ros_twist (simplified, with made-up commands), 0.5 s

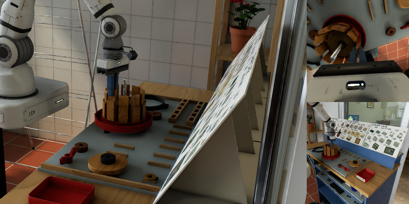R 435 62 164, 1 0 -100, -17 -99 0, 7. Base. Camera 1110 -1098 604, -39 86 -33, 90 43 6

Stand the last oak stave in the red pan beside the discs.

twist: {linear: {x: 0.000, y: -0.002, z: -0.024}, angular: {x: 0.00, y: 0.00, z: 0.00}}
gripper: {position: 0.000}
cmd_vel: {linear: {x: 0.000, y: 0.000}, angular: {z: 0.000}}
